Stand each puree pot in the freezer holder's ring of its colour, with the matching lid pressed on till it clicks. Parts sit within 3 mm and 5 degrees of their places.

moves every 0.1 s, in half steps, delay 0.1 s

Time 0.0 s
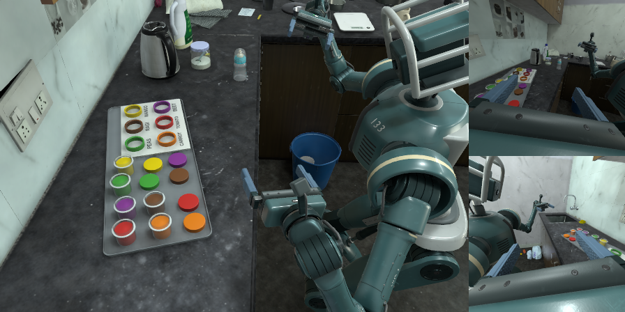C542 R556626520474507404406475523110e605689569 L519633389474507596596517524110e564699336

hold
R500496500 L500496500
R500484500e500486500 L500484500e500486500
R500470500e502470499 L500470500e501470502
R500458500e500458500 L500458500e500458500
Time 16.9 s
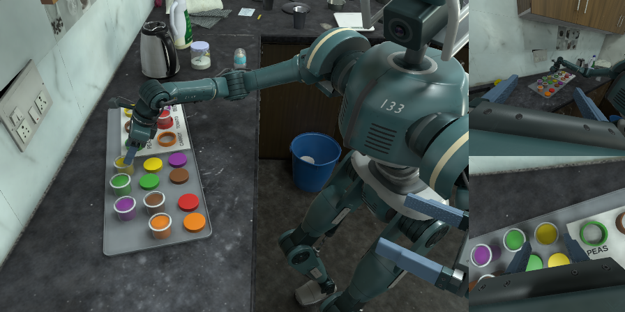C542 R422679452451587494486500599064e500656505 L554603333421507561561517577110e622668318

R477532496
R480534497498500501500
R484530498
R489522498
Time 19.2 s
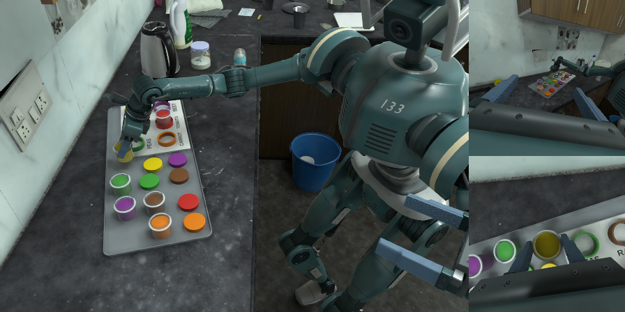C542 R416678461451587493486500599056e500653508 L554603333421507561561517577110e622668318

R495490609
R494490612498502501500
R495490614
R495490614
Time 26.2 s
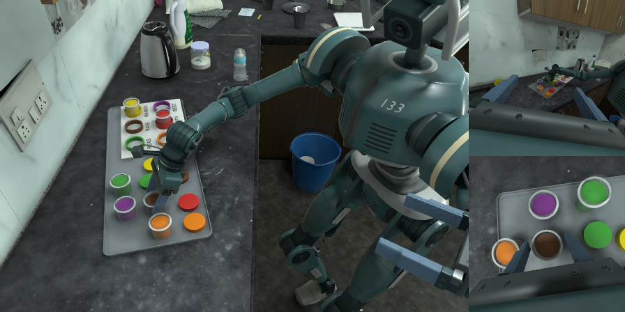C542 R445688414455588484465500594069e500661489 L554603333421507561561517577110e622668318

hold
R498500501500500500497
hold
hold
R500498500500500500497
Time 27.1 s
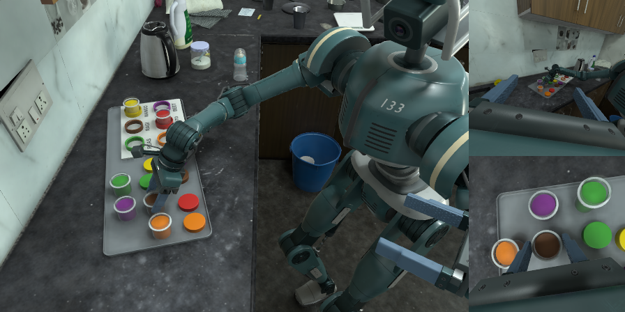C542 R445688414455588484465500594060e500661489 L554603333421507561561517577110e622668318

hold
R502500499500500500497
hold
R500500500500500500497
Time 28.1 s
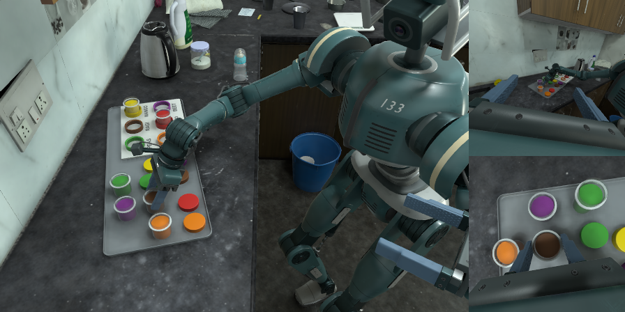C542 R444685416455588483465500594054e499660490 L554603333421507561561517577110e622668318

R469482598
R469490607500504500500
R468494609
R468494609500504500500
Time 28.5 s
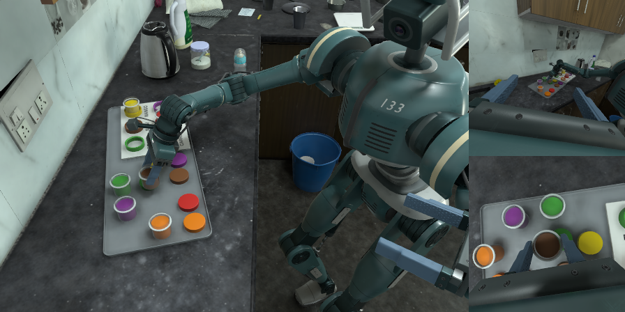C542 R439681435455588485468500595054e500657505 L554603333421507561561517577110e622668318

R468494609500504500500
R469494609500504500500
R468494609500504500500
R468496609500504500500
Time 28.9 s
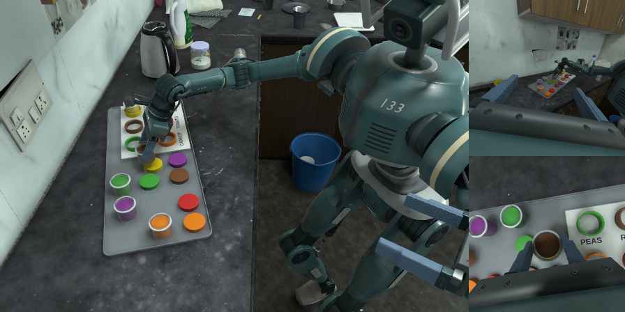C542 R432680458454588486470500595054e505653520 L554603333421507561561517577110e622668318

R468494609500504500500
R469494609500504500500
R469494607499504503500
R470496604501504502500
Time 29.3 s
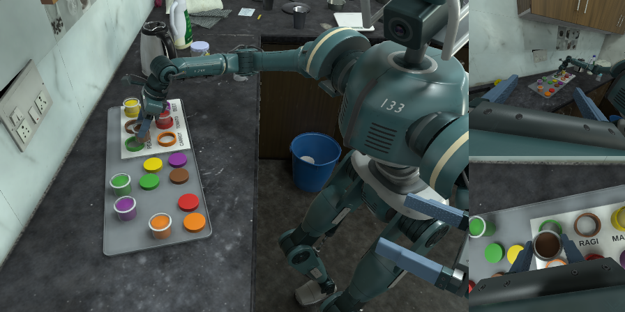C542 R425678482454588487473500596054e510648531 L554603333421507561561517577110e622668318

R475496589500504500500
R481496566
R488498541500502500500
R494498517
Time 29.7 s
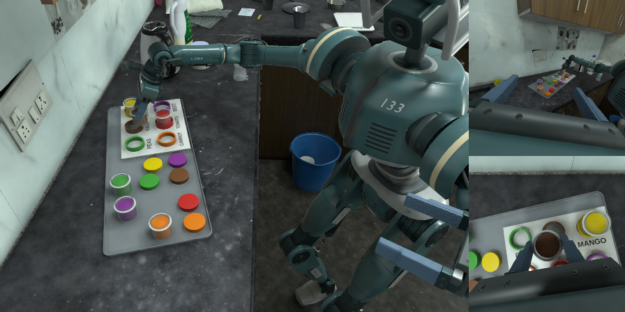C542 R419678501454588488475501597054e513644536 L554603333421507561561517577110e622668318

hold
hold
hold
R484504493
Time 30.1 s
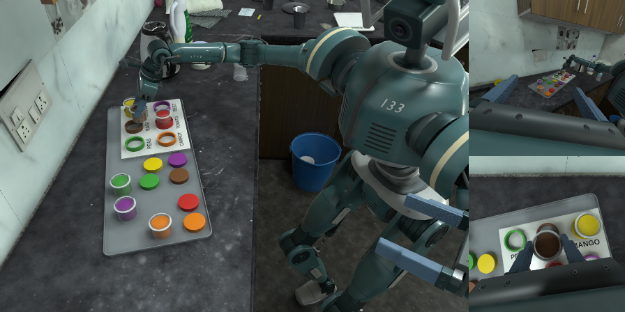C542 R419678504453588488476500597054e513644536 L554603333421507561561517577110e622668318

R470510490
R470518490502502499500
R481520495
R490522497
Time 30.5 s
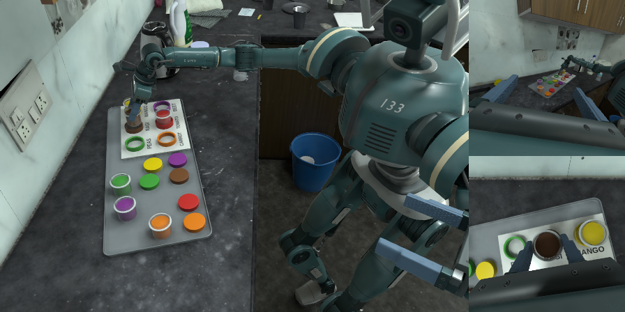C542 R413680502454588489477500597054e510645532 L554603333421507561561517577110e622668318

R497524499
R500524500
R502522499
R502512499
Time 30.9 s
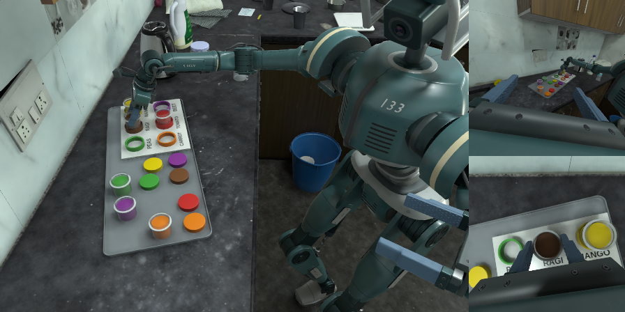C542 R413685502453588489477499597054e509647530 L554603333421507561561517577110e622668318

hold
hold
R500502500499498498515
hold
R500502500500500500500
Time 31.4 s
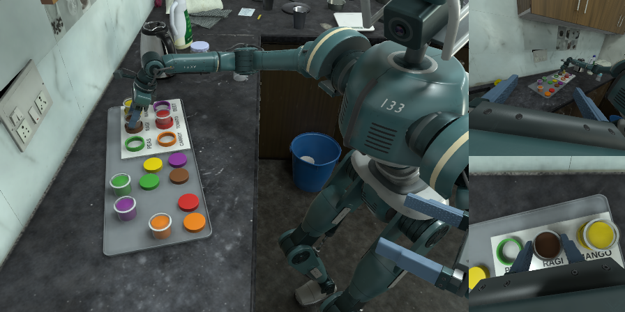C542 R413686502454588489476500597057e510648530 L555603333421507561561517577110e622668318

hold
R502496499
R510478503
R520456501
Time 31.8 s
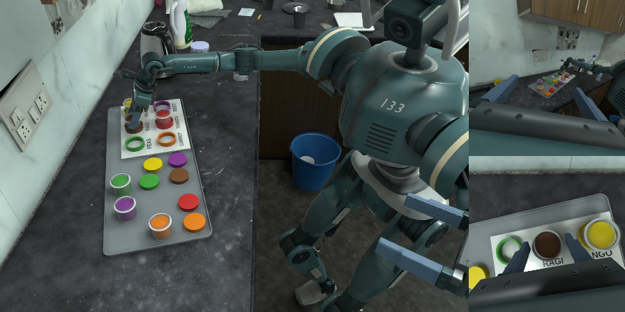C542 R413686502454588489476500597069e510648530 L554603333421507561561517577110e622668318

R533438481
R538434453e504490509
R532452423500498500500e490504487
R521478400
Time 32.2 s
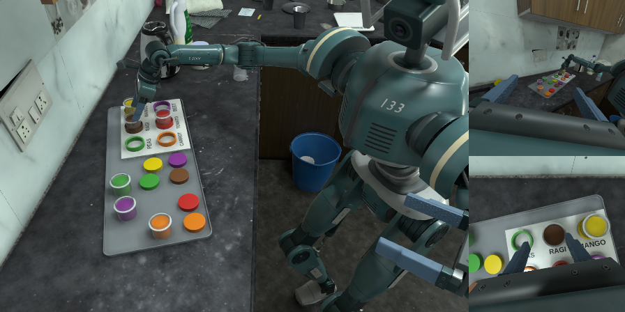C542 R419674497453588489476500597069e511644534 L555603333421507561561517577110e622668318

R512498388
R509504385
R509506385
R510506387
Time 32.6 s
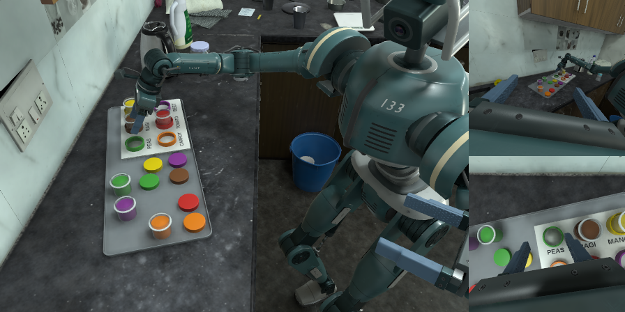C542 R423672474453588488476500597069e505648524 L554603333421507561561517577110e622668318

R508506388500498500500
R507506386
R506510388
R503514398
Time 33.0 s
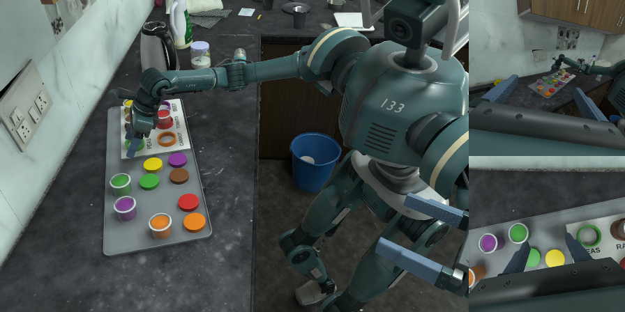C542 R424673450453588488475500597069e499650508 L554603333421507561561517577110e622668318

R498522428
R492526458
R493520481
R496506495501498502500
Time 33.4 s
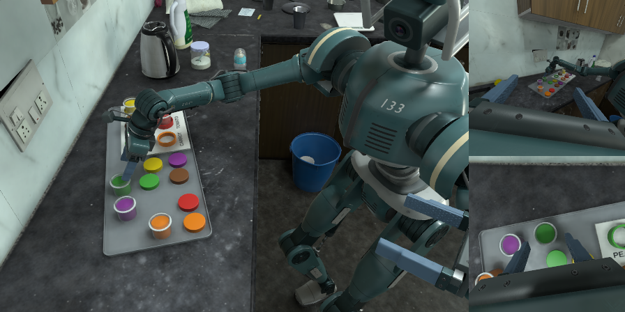C542 R424677433454588488475500597069e496651495 L554603333421507561561517577110e622668318

hold
hold
R494514500
R487528499
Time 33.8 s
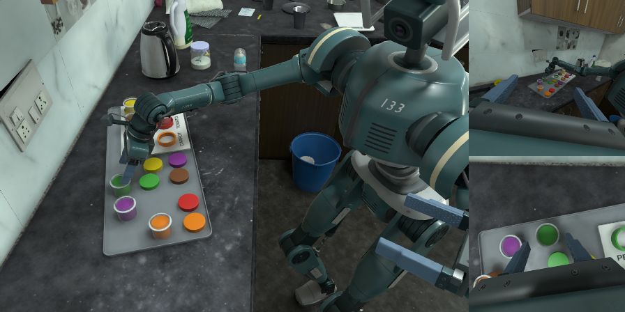C542 R423678433453587488474499597069e496652494 L554603333421507561561517577110e622668318

R483536496
R481536496497500499500
R484530498
R488522496500500500500
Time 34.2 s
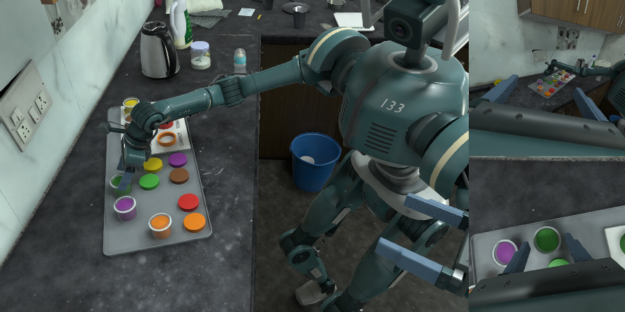C542 R420685432453588488474500597069e496653492 L554603333421507561561517577110e622668318

hold
hold
R501500502
hold
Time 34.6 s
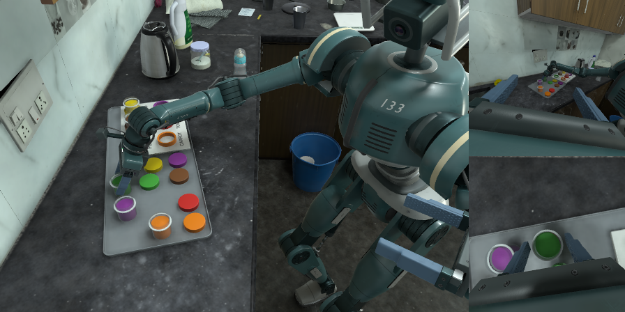C542 R418687431453588487474500597069e496654491 L554603333421507561561517577110e622668318

hold
hold
R500500500500500500497
R500500500500500500496
hold
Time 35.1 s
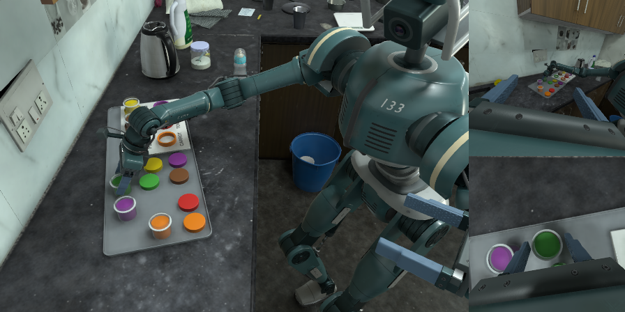C542 R418688432453588487474500597065e496654491 L554603333421507561561517577110e622668318

R500500500500500500497
hold
R500500500500500500497
hold
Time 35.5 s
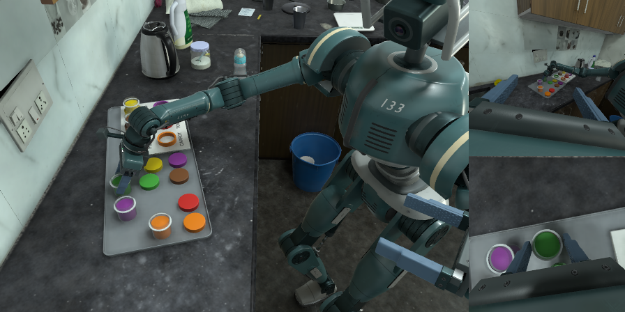C542 R418688432453588487474500597059e496654491 L554603333421507561561517577110e622668318

R500500500500500500497
hold
R500500500500500500497
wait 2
R500490504
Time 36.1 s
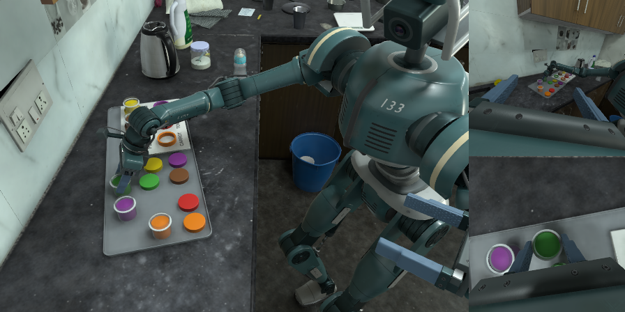C542 R418688432453588487474500597055e496654491 L554603333421507561561517577110e622668318

R501472513
R504458537
R507460568498498501500
R509468595
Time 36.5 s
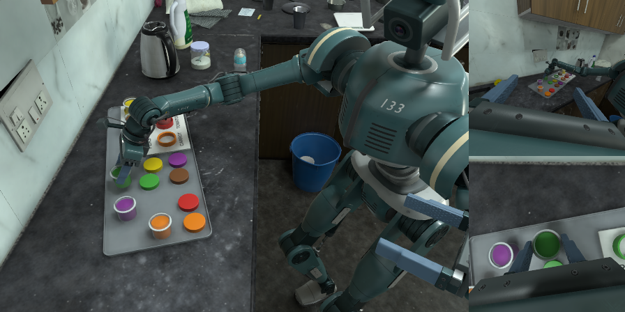C542 R419682437453587487474500597055e496652494 L554603332421507561561517577110e622668318

R510474603500498500500e521500582
R511478605
R511480605500496500500
R509482606
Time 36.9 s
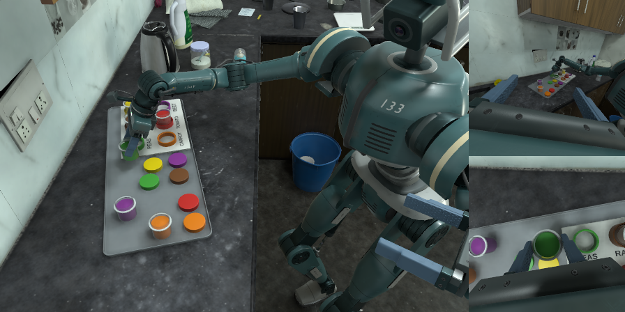C542 R422676460453587487472500596055e501652512 L554603333421507561561517577110e622668318

R510488601
R509500583
R506516554499498498500
R503520525
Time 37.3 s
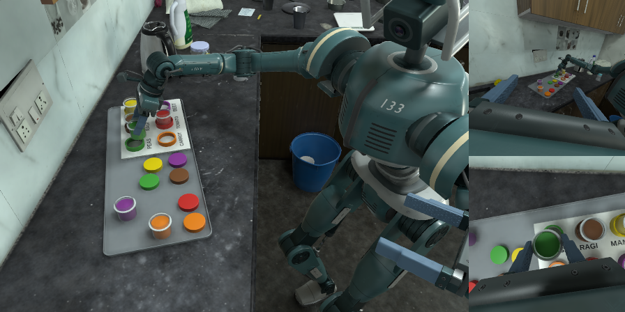C542 R424675479453587486471500596055e508648528 L555603333421507561561517577110e622668318

R501512508
hold
R500498500
hold
R490502497
